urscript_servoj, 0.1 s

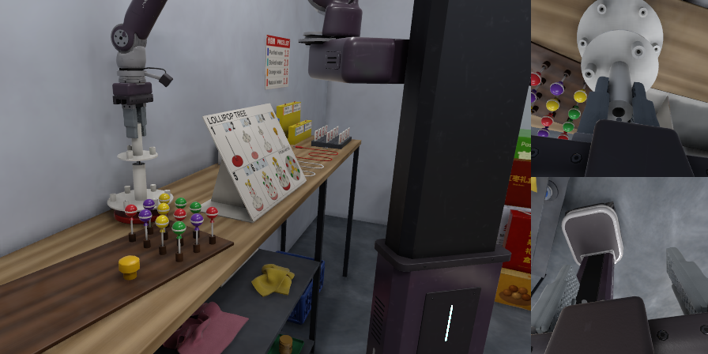R joints 13 25 12 132 0 11 -13, 330 -248 323, 0 0 -100, 0 -100 0, 94. L joints 65 50 30 65 1 35 -7, 263 612 223, 0 -1 -100, 85 -52 1, 24. Torso joints 981. Base. Camera -768 512 401, 93 -22 -28, -22 -98 3
servoj([0.2230, 0.4325, 0.2063, 2.3077, 0.0034, 0.1962, -0.2264]) # right
rq_move(0) # right
servoj([1.1276, 0.8754, 0.5226, 1.1309, 0.0119, 0.6181, -0.1144]) # left
rq_move(191) # left
set_torso([0.981])
set_base([0.000, 0.000, 0.0000])

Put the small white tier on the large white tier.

servoj([0.2245, 0.4330, 0.2066, 2.3075, 0.0029, 0.1957, -0.2274]) # right
servoj([1.1279, 0.9180, 0.5284, 1.1077, 0.0120, 0.5885, -0.1152]) # left
rq_move(254) # left
set_base([0.000, 0.000, 0.0001])
